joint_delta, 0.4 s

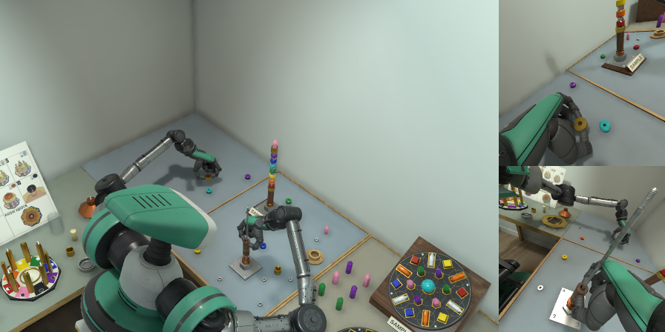R joints 87 31 -56 100 103 -85 -14, 460 8 873, -31 2 -95, 8 100 0, 9, tips 18 30 106, 18 63 108, 7 44 66, -10 42 59, -21 41 54. L joints 70 60 -34 66 96 -75 -24, 628 413 791, -13 -29 -95, -92 39 0, 12, tips 17 -28 106, 17 -65 108, 6 -45 67, -10 -41 59, -21 -41 53. Torso joints 108. Base. Camera -414 -885 2257, 54 55 -64, 74 -68 4

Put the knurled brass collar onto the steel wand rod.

R472506489505480519482497t500502499i501497499m500500501r500499501l500500501 L536517495637531438565496t500498499i501504498m500500500r500500500l500500500 B500500500
